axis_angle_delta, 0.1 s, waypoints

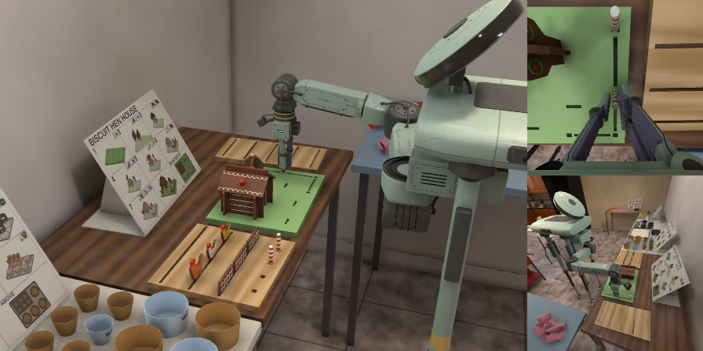R 650 -383 57, 0 0 -100, 3 -100 0, 14. Base. Camera 116 1370 926, 29 -85 -45, -95 -33 1

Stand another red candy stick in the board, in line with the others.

position: 0.0 0.0 0.7; rotation: 0.49 -0.87 0.09 0.2
base: 0.0 0.0 0.0
